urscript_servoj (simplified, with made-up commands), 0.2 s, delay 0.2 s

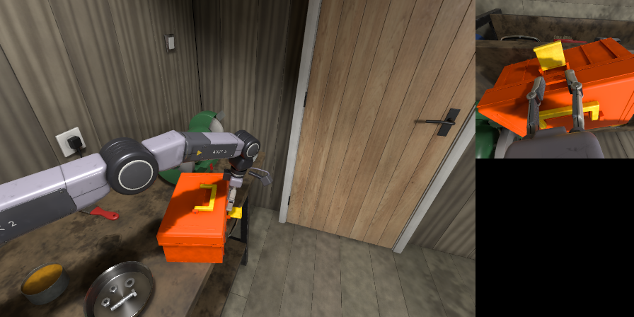R joints 30 81 26 8 82 -140, 537 -278 115, -7 20 -98, -95 -31 1, 32. Camera 64 -470 588, 80 28 -53, 33 -94 0
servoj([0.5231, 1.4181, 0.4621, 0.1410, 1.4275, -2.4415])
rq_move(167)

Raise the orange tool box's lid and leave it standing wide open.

servoj([0.5133, 1.3411, 0.6039, 0.1162, 1.3282, -2.4354])
rq_move(205)
